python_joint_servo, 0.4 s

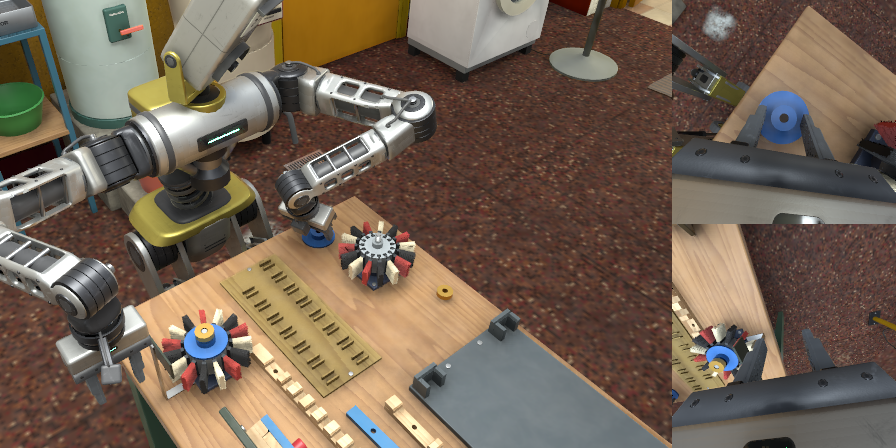R joints 127 67 -116 87 -77 99 21, 439 -420 187, 0 0 -100, -6 -100 0, 50. L joints 95 23 -110 129 -81 96 -145, 239 140 23, -16 43 -89, 94 34 0, 48. Torso joints 395. Base. Camera 1052 -566 1010, -54 51 -67, 67 74 2
right.servo_j([2.212, 1.164, -2.027, 1.513, -1.336, 1.725, 0.371])
right.gripper.move(0.050)
left.servo_j([1.665, 0.395, -1.912, 2.252, -1.421, 1.669, -2.535])
left.gripper.move(0.048)
torso.move(0.395)
base.move(0.000, 0.000, 0.000)

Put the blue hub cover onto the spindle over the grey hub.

left.servo_j([1.672, 0.397, -1.904, 2.257, -1.410, 1.674, -2.534])
left.gripper.move(0.024)
